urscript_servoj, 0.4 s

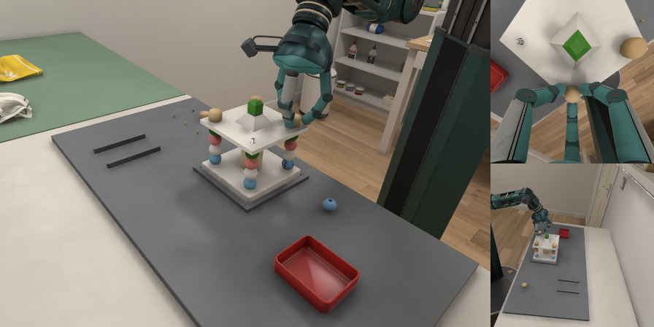R joints -43 0 110 12 -72 162, 329 259 154, 0 0 -100, -48 -87 0, 25, tips 0 -21 153, 18 10 153, -18 11 153. Torso joints 836. Base. Camera 425 835 429, -1 -83 -56, -100 -2 5
servoj([-0.7435, -0.0016, 1.9183, 0.2142, -1.2526, 2.8225])
rq_move(212)
set_thumb([0.000, -0.021, 0.153])
set_index([0.018, 0.010, 0.153])
set_middle([-0.018, 0.011, 0.153])
set_torso([0.836])
set_base([0.000, 0.000, 0.0000])

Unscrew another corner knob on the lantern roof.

servoj([-0.7233, 0.0003, 1.9149, 0.2849, -1.2747, 2.7080])
rq_move(245)
set_thumb([0.000, -0.009, 0.148])
set_index([0.003, 0.002, 0.145])
set_middle([-0.003, 0.002, 0.145])
set_base([0.000, 0.000, 0.0002])
